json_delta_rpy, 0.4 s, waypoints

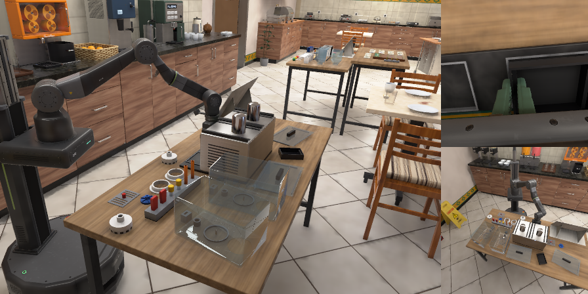R 709 249 44, 0 0 -100, 34 94 0, 8. Base. Camera 873 -1246 714, -7 91 -42, 99 9 4

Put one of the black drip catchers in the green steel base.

{"arm": {"position": {"x": 0.0, "y": 0.5, "z": -9.8}, "rotation": {"roll": 0.1, "pitch": 0.0, "yaw": 0.0}, "grip": 0.00}}
